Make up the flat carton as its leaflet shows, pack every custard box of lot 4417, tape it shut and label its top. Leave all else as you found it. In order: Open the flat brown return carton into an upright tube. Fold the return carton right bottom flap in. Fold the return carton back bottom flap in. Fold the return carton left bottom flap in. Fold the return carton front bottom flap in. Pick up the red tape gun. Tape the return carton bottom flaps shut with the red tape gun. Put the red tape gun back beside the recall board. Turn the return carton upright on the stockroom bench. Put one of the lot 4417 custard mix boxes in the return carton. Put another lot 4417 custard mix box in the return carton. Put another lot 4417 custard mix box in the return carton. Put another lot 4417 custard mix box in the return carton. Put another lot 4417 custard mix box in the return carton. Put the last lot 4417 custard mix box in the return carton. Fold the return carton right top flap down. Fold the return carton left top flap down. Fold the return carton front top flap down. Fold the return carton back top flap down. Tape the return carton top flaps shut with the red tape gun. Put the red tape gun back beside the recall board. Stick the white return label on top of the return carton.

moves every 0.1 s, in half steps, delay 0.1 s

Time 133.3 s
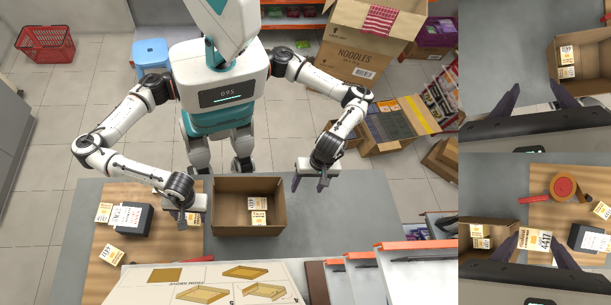C563 R476729308499600493400499505079e407672338 L569727331500599486400500500080e611684398

R603500523
R603508525499496497500e583494484
R595518522499496497500e579498489
R572542516e560514491
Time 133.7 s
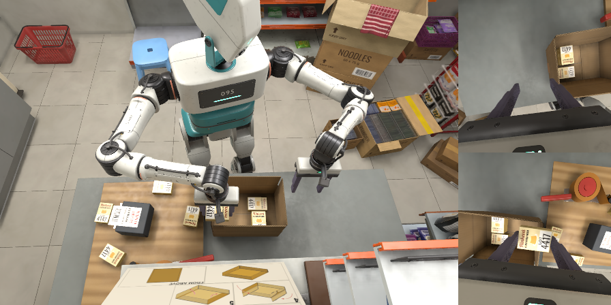C563 R496730312499600493400499501079e426671334 L569727331500599486400500500080e611684398

R545568511e538530493
R522590505e514546493
R506604501e502548494
R500610500
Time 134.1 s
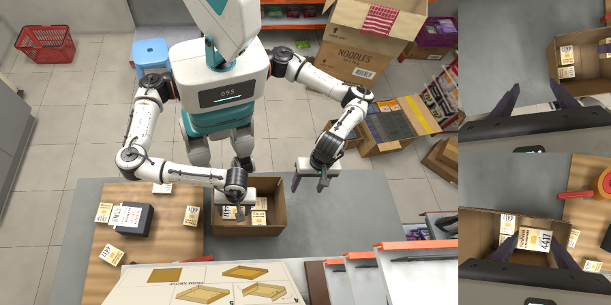C563 R505750314500600493400500501079e431680333 L569727331500599486400500500080e611684398

R498608499
R500602500
R500590500
R500566500
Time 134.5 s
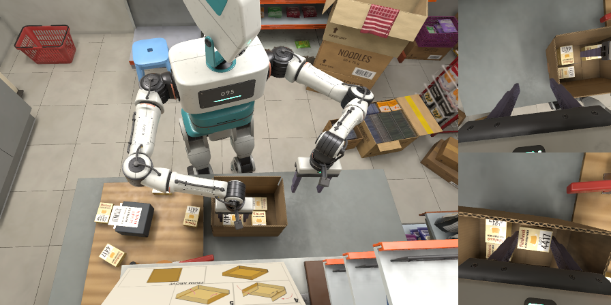C563 R505770314500600493400500501079e432691332 L569727331500599486400500500080e611684398

R500540500
R500518500e502504501
R500506500e500496500
hold
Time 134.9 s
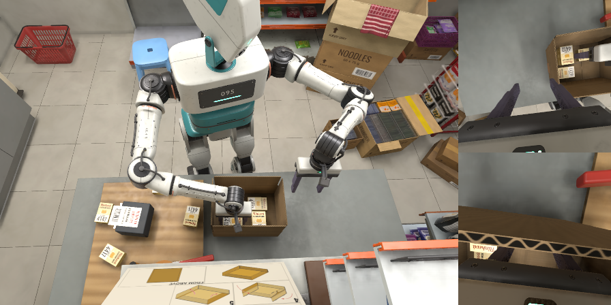C563 R505778314500600493400500501079e433694333 L569727331500599486400500500080e611684398

hold
R498500499500500500521
hold
hold
hold
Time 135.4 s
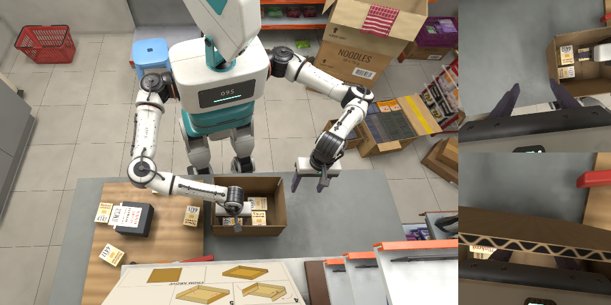C563 R504778314500600493400500501079e433694333 L569727331500599486400500500080e611684398

hold
hold
R500494500
R500464500
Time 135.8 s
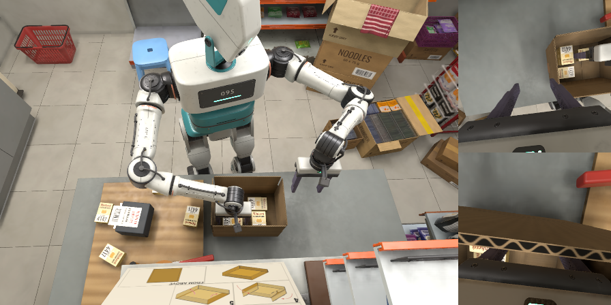C563 R504778314500600493400500501100e432694333 L569727331500599486400500500080e611684398

R502430501
R502402501
R500386500e491440500
R500378500e499434502
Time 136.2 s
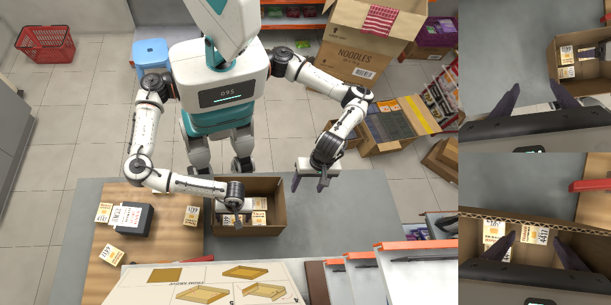C563 R505761314500600493400500501100e431684332 L569727331500599486400500500080e611684398

R496380500e496440505
R479396504502500501500
R455418509504500500500
R423446517508500501500
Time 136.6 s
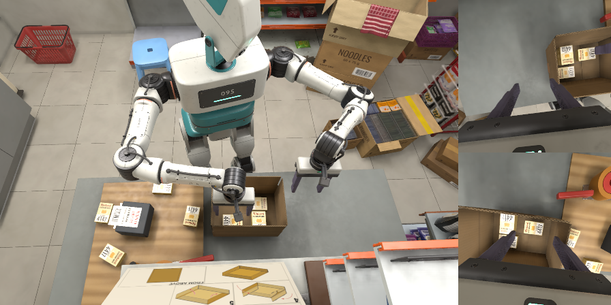C563 R501737315500600493400500501100e426673334 L569727331500599486400500500080e611684398

R395470522510502502500
R383486528513502501500
R382496532513502501500e394504534
R383504534513502501500
